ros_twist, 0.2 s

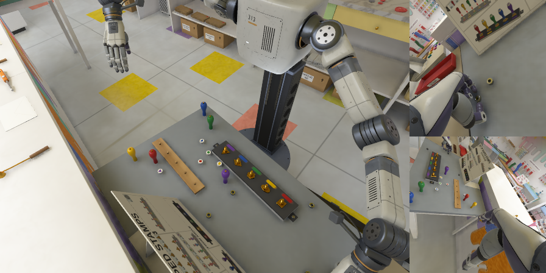R 540 -319 1113, 0 0 -100, 65 76 0, 96, tips 15 -12 123, 21 106 124, 4 106 125, -13 107 122, -28 104 102. L 600 625 856, 0 0 -100, -100 2 0, 14, tips 17 -27 107, 17 -68 108, 6 -44 74, -10 -40 66, -21 -39 59. Base. Camera 885 500 1638, -42 -48 -77, -71 70 -5

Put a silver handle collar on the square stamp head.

right_twist: {linear: {x: 0.000, y: 0.000, z: 0.000}, angular: {x: 0.00, y: 0.00, z: 0.00}}
right_gripper: {position: 0.096}
right_thumb: {thumb_x: 0.000, thumb_y: 0.000, thumb_z: 0.000}
right_index: {index_x: 0.000, index_y: 0.000, index_z: 0.000}
right_middle: {middle_x: 0.000, middle_y: 0.000, middle_z: 0.000}
right_ring: {ring_x: 0.000, ring_y: 0.000, ring_z: 0.000}
right_little: {little_x: 0.000, little_y: 0.000, little_z: 0.000}
left_twist: {linear: {x: 0.000, y: 0.000, z: 0.000}, angular: {x: 0.00, y: 0.00, z: 0.00}}
left_gripper: {position: 0.007}
left_thumb: {thumb_x: 0.000, thumb_y: -0.025, thumb_z: -0.005}
left_index: {index_x: -0.001, index_y: 0.021, index_z: -0.002}
left_middle: {middle_x: 0.000, middle_y: 0.000, middle_z: 0.000}
left_ring: {ring_x: 0.000, ring_y: 0.000, ring_z: 0.000}
left_little: {little_x: 0.000, little_y: 0.000, little_z: 0.000}
cmd_vel: {linear: {x: 0.000, y: 0.000}, angular: {z: 0.00}}
